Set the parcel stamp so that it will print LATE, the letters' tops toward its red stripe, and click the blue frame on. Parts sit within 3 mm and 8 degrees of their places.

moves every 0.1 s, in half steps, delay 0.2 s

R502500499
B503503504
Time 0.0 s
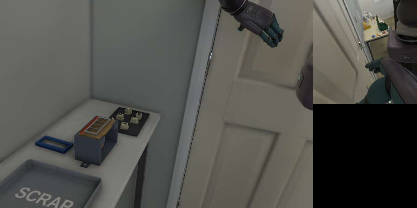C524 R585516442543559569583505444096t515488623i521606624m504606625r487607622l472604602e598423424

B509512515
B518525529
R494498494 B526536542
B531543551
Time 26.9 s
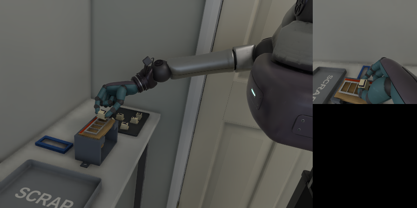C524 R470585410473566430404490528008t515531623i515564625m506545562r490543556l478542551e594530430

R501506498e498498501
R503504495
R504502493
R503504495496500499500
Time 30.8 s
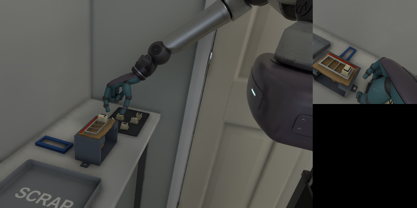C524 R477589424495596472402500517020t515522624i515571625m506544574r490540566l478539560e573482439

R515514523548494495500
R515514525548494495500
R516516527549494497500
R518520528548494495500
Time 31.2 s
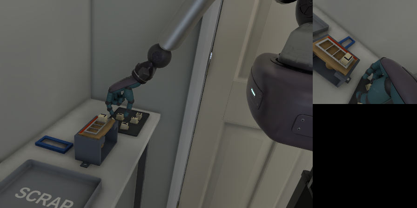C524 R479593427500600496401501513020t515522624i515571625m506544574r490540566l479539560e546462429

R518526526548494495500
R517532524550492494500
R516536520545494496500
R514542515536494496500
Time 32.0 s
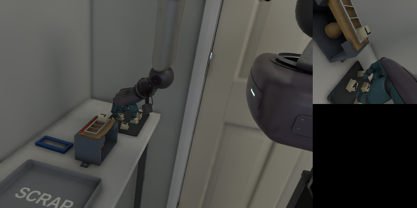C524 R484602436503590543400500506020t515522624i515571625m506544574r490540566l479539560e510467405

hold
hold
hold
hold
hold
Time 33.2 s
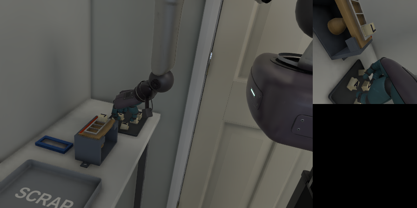C524 R484604437503589545400500506020t515522624i515571625m506544574r490540566l479539560e508469404

R502530499501500502500t500503500i499497500m499500500l500501500
R504522499t500504500i500497500m500500499
R502512499t500500501i500500501m500500501l500500501
Rt500504499i500497499m501500500l500500499
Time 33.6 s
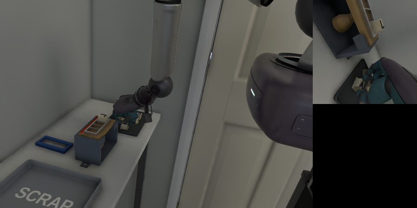C524 R484608437503589546400500506016t515525624i515569625m506544574r490540566l479539559e507473405

Rt500504500i500496500m500500501l500499500
Rt500504500i500496500
Rt500503501
Rt500499500i500496500
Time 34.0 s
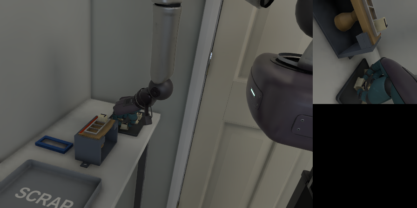C524 R484610437502589546400500506011t515529624i515566625m507544574r490540566l479539559e507475406

Rt500503499i500496499m500500499
Rt501508498i501492498m500500497r500501498l501501498
R502494499t502514496i502489496r500500497
R502472499t501513496i502490497m500500497r500500497l501500497
R501446498501502502500t501513496i502489497m500500497r500500497l500500497
R502410491503504503500m500500497r500500497
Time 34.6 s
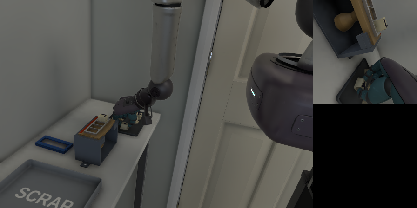C524 R484609437502589546400500506008t515530624i515563625m507544572r490540564l479539558e507475405

R501384483505508505500i501488497m500500497r500500497l500500498
R498370463507510504500m500500497r500500497l501501498
R496374441510512506500
R491400409510514506500m500500497r500501497l500501498
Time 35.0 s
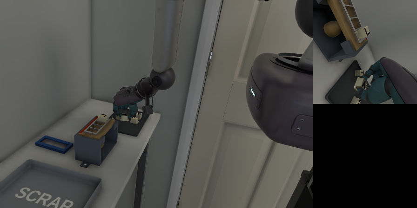C524 R484597436502588547400498508007t515532624i516564625m507544568r490540561l479539555e509464402

R487426385512514505500
R471448373512514505500i502487496m500500497l500500498
R452462374512514505500
R432488397509512504500m500501498r499501499l500501499
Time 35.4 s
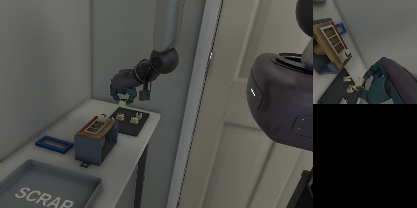C524 R482580424503586551401494515007t515531624i515564625m507544565r491541557l479541553e507448386

R424518422509512504500
R439544453507510502500
R464556475r500502499
R487544489502504501500
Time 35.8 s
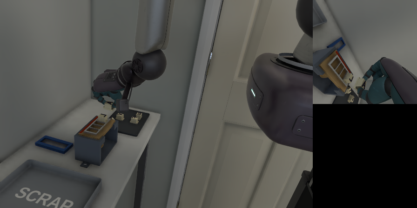C524 R472576406504583556403491521008t515531624i515564625m507545563r490542556l478541551e501447365

hold
R502510499
R502502501
hold
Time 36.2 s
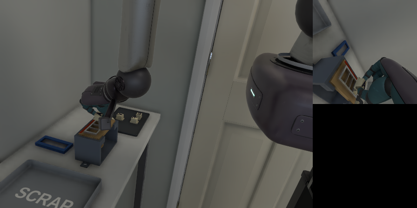C524 R468584403506582558404490524008t515531624i515564625m507545562r490543556l478542551e496455361

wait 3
R503498503
hold
R503498503
hold
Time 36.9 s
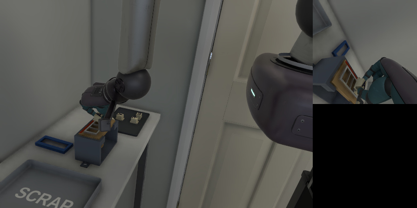C524 R468584403505582558404489524008t515531624i515564625m507545562r490543556l478542551e496456361

hold
hold
R503504503502496501500
R505508505503494503500
R505510505503494503500
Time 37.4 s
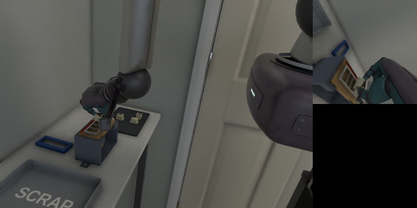C524 R468584403505581558404489524008t515531624i515564625m507545562r490543556l478542551e496456361

R505510503503496503500
R504510501t500511497
R504508499
R503504497
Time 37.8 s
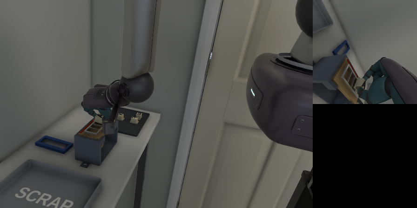C524 R468586404503580559403487521008t515531624i515564625m507545562r490543556l478542551e495458362

R505502495
R503502497493500498500
R502502501486498494500
R500502508479498491500
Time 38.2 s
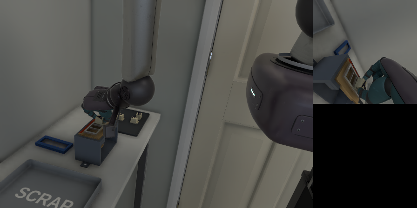C524 R468587403502580560403487521008t515531624i515564625m507545562r490543556l478542551e494459361

R501502510476498490500
R501504510479500491500
R500504508484500494500
hold
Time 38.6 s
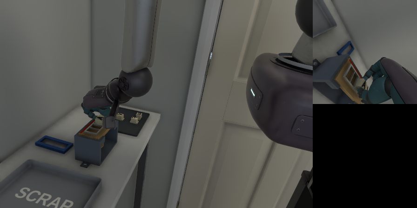C524 R468588404506586551402494521008t515531624i515564625m507545562r490543556l478542551e496456366

hold
R501500502
hold
hold
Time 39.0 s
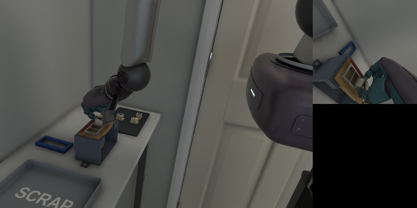C524 R468588404507589546402497521008t515531624i515564625m507545562r490543556l478542551e498454370

Rt501508498i502492498
Rt500502500i500498500
Rt500498500i500502500
Rt500497500i500504500
Rt500497500
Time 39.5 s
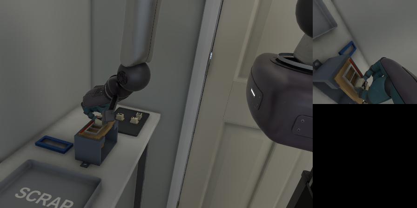C524 R468588404507589546402497521009t515530624i515565626m507545562r490543556l478542551e498455370

Ri500502500
Rt500498500m500499505r500498504l500499501
Rt500498500m500499506l501498505
R502492501t500496500i499503500m499500507r500498507l500499504
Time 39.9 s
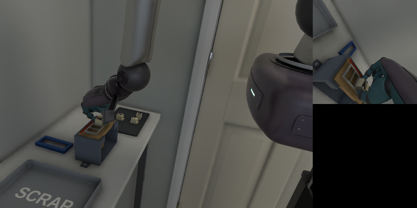C524 R468589404507589546402497521014t515527624i515568625m507545563r490543556l478542551e498455370

R502474506500504500500i500503500m499500506r500500504l500499503
R503460518500510500500i500502500m500500505r500500502l500500502
R503464547500524500500m500499503r500500502e516472500
R505480576499534498500m500500502l500500502
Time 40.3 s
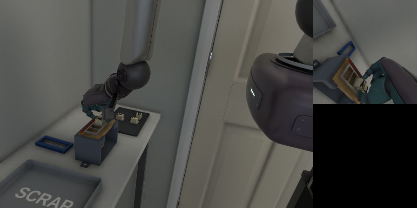C524 R468586405508589546403497522019t514524624i515571626m506544571r490541562l478540556e498454370

R503504593499542498500r500500502
R504520595499544498500r500500502l500500502
R505530592499546498500t501499500m500500501
R505534590499546498500r500499501l501500501
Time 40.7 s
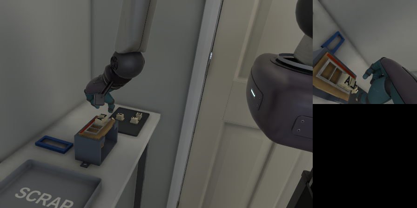C524 R469584417517589543408498540019t514523624i515571626m506543574r490541564l478540558e500451370

R505536590499546498500
R503542591500546500500e466576491
R501552585500546500500e472584510
R502562574500542500500
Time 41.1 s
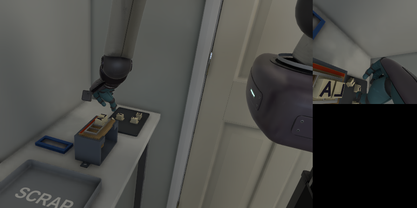C524 R470590431529588537422500563020t515522624i515571626m506543574r490540566l479540559e495460369

R504566551500534500500
R504560530500524500500
R503540512
hold
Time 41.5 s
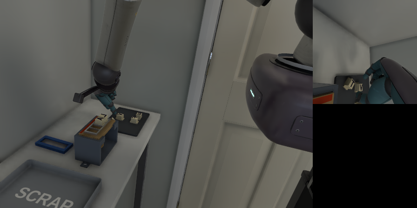C524 R470600442537588529438500578020t515522624i515571626m506543574r490540566l479540559e492473373

hold
hold
hold
hold
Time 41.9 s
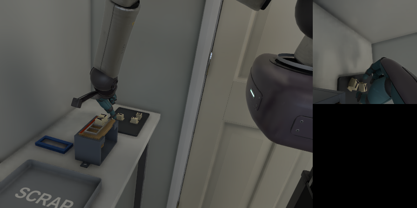C524 R470604443538588528441500581020t515522624i515571626m506543574r490540566l479540559e491477376

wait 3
R504512499
R504524499i500499500
R504532499t500504499i500495499m500500499
R504530499t500503500i500497500m500501500
R504522499t500504499i500496499
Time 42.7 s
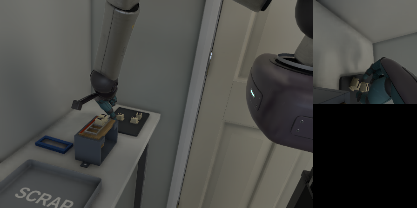C524 R470606443538588528441500581020t515522624i515571626m506543574r490540566l479540559e491479376

Rt500500501i500501500m500500501
Rt500502500i500496500m500500499
Ri500497501m500500501
Rt500504500m500500501
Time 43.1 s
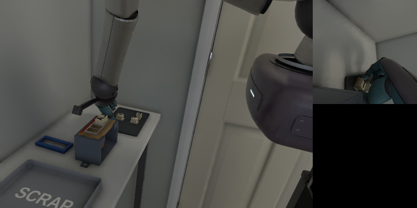C524 R470609443538588528441500581015t515526624i515568625m506544574r490540566l479540559e490483376

Ri500495500m500500501
Rt499503501i500494500
Rt499500500i500498499
Rt501505499i501494498m500500499r500500499
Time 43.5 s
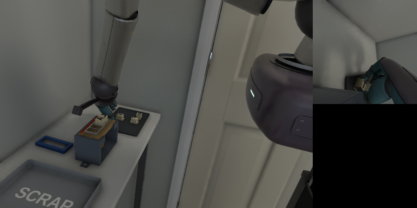C524 R470610443538588528441500581010t515528624i515564626m506543575r490540566l479540559e490483376

Rt501511497i501490497m500500497r500500497l500500498
Rt502514496i502488496
R502496501m500500497r500500497l501500497
R502476499t501514496i502487496m500500497r500500497
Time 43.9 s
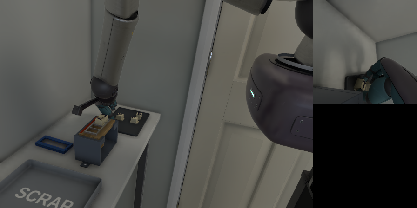C524 R470610443538588528441500581009t515529624i515562625m506544573r490540564l479540558e490483376

R502452499m500500497r500500497l501501498e505460495
R500420494500498500500m500500497r500500497l500500498e511428487
R500396484e517406481
R499384465502494499500m500500497r500501497l500500498e522396469
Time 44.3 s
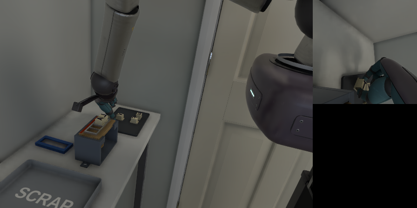C524 R470605443538588528441500581008t515530624i515562625m507544569r490540561l479540555e491480375

R499384446502492499500e527392455
R499396421503484497500m500500497l500501498e527402434
R498412403505478496500
R496434389508468498500m500500497r499501499
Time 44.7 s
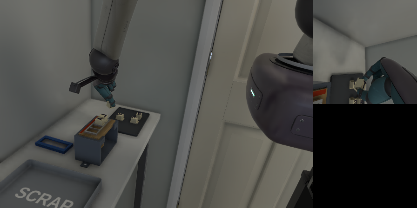C524 R470587437537588530438499579008t515530624i515562625m507544566r491541558l479540553e494464370

R497454385510462499500
R498470388510458499500m500501498l500501499
R498480397510456499500r500501499
R499490407510456499500
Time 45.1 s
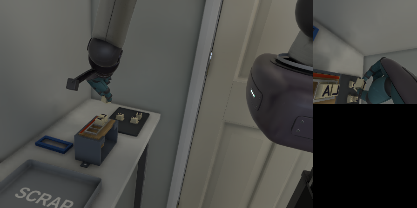C524 R468576420531586540425496566008t515530624i515562625m507544563r490541557l478541552e498452356

R499502415511456501500
R500520427511456501500
R502538439509456504500
R502550456507462502500
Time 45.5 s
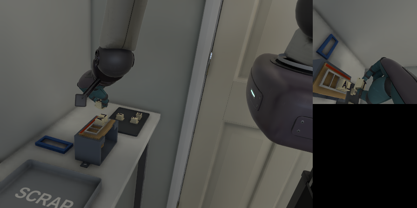C524 R467575405520583552411493545009t515530624i515562625m507545562r490542556l478542551e500448345

R503554472505470503500
R504540486
hold
hold
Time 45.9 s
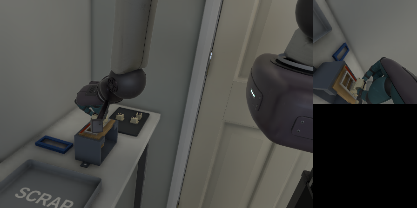C524 R467583398508581559404491526009t515530624i515562625m507545562r490542556l478542551e496455344

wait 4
R501498504
hold
hold
R503500503
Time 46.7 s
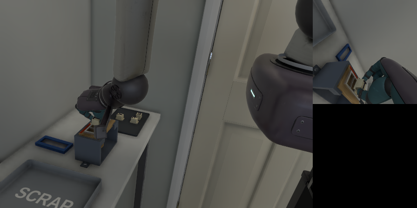C524 R467584397506581559403490524009t515530624i515562625m507545562r490542556l478542551e495458345

hold
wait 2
R503500503501498502500
R502504506
R500508508502498501500
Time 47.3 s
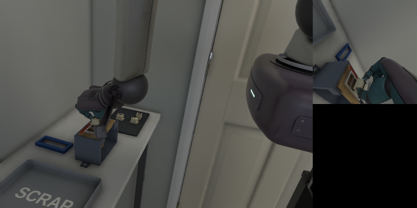C524 R467584398506580559403490524009t515530624i515562625m507545562r490542556l478542551e495458345

R500510506
R501510504
R502508501
R504506499
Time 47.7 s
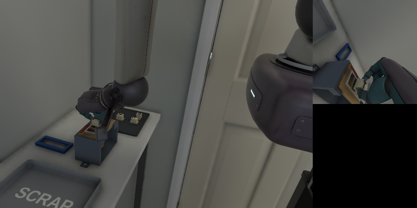C524 R467586399505580560403489523009t515530624i515562625m507545562r490542556l478542551e494459345

R505504496
R505502496498500501500
R504502499491500498500
R502502506484498494500
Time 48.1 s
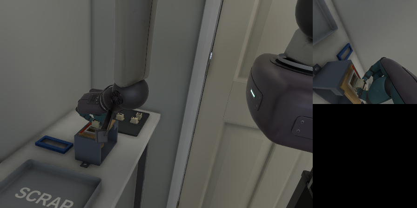C524 R467587398505580560403489523009t515530624i515562625m507545562r490542556l478542551e493461345

R500502508479498491500
R499502511476498490500
R498504509481500491500
R500504508486500494500
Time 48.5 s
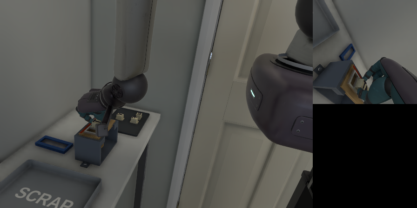C524 R467588399507584553403494523009t515530624i515562626m507545562r490542556l478542551e494458349

hold
hold
R502500501
hold
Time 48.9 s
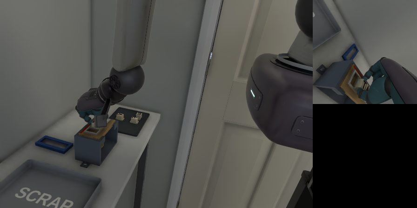C524 R466588399510588547403499523009t515530624i515562626m507545562r490542556l478542551e496456355

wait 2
Rt501510497i501490497r500501500
Rt500503499i500497499
Rt500499500i500501500r500499500
Rt500497500i500503500r500499500
Rt500496500i500504500
hold
Ri500503500m500499503r500499502l500499502
Rm500498507r500499503l500499503
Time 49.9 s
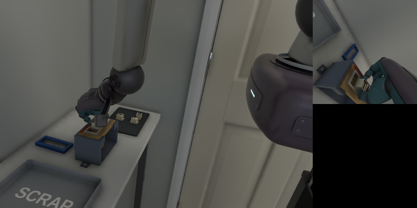C524 R466589399510588546403499523013t515527624i515566626m507545562r490542556l478542551e496456355

R502496501m500499509r500499507l501498506
R504478505500506500500l500499504
R508460512500512500500m500500502l500500503
R515454531500524500500m499500502r500500502l500500502
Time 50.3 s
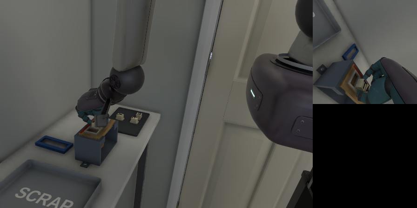C524 R466589399510588546403499523016t515525624i515569626m507543569r490541560l478540554e496456356

R523464552500534500500m499500502r500500502
R529484567500542500500r500500502e500498494
R530500570500546500500m500500502l501500501
R532512570500548500500r500500501
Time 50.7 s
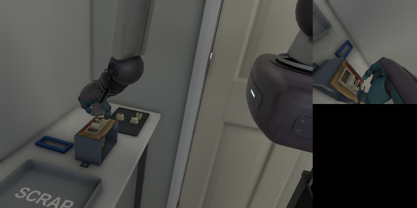C524 R468583403516588545406500533016t515525624i515569626m506543572r490540564l478540558e498451353

R532516568500548500500
R529518565500548500500l500499501
R528518563501548502500
R526518561501548502500
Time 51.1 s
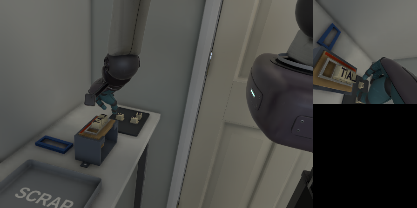C524 R474584415527588539418500557016t515525624i515569626m506543574r490540566l479540559e496454352

R526518563501546502500
R528518563500546500500
R530518562500548500500
R530520562498548501500
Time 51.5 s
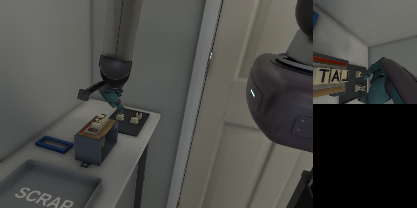C524 R478587424536588531436499577016t515525624i515569626m506543574r490540566l479539560e493462350

R531520560498548501500
R532520562498548501500
R530518562500548500500
R530518564500548500500
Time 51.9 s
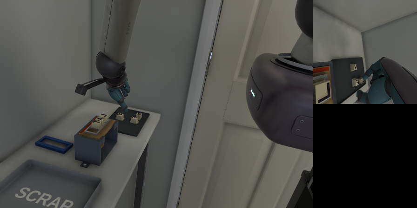C524 R482590434543588520459499591016t515525624i515569626m506543574r490540566l479539560e493464366

R530518564500548500500e514538581
R533520566498548501500
R533522567498548501500
R536526571500548500500
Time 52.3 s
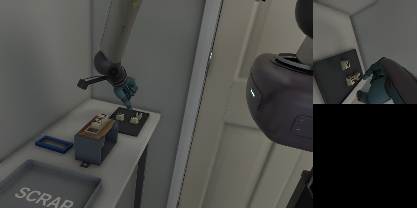C524 R487593444546588508485499599016t515525624i515569626m506543574r490540566l479539560e496468381

R536532571500546500500
R529540558500538500500
R522544542501528502500
R513534523501516502500
